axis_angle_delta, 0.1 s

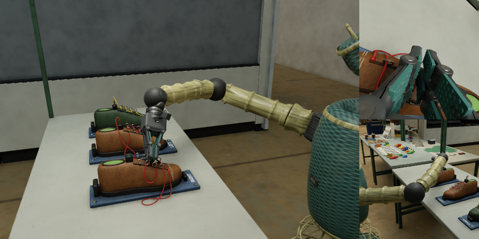R 807 46 957, 7 76 -64, 92 20 35, 6. Camera 767 969 1426, -6 -94 -35, -100 7 -1

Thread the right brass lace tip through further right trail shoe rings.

position: 0.7 0.4 0.5; rotation: -0.87 -0.40 -0.30 1.6; gripper: 0.0
